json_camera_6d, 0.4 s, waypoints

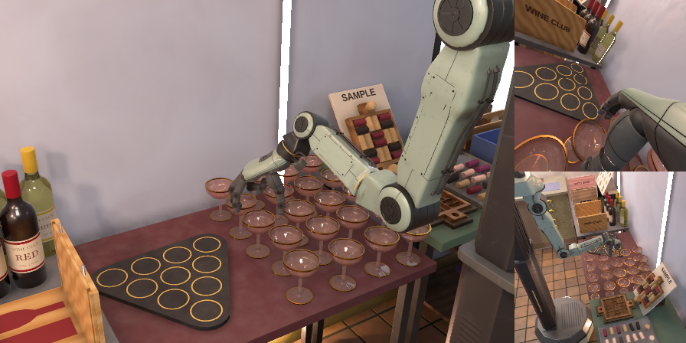R 4 94 1500, -1 89 45, -98 -10 16, 95, tips 20 -1 149, 31 113 150, 8 113 150, -14 48 79. Base. Camera 1638, 2 -89 -45
{"arm": {"position": [0.004, 0.094, 1.500], "rotation": [-0.189, 0.440, -0.878, -0.982, -0.098, 0.162], "gripper": 0.095, "thumb": [0.020, -0.001, 0.149], "index": [0.031, 0.113, 0.150], "middle": [0.008, 0.113, 0.150], "ring": [-0.014, 0.048, 0.079]}, "base": [0.000, 0.000, 0.000]}

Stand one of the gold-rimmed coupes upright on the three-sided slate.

{"arm": {"position": [0.004, 0.111, 1.508], "rotation": [-0.189, 0.440, -0.878, -0.982, -0.097, 0.162], "gripper": 0.095, "thumb": [0.020, 0.000, 0.149], "index": [0.031, 0.112, 0.150], "middle": [0.008, 0.112, 0.150], "ring": [-0.014, 0.048, 0.080]}, "base": [0.000, 0.000, 0.000]}
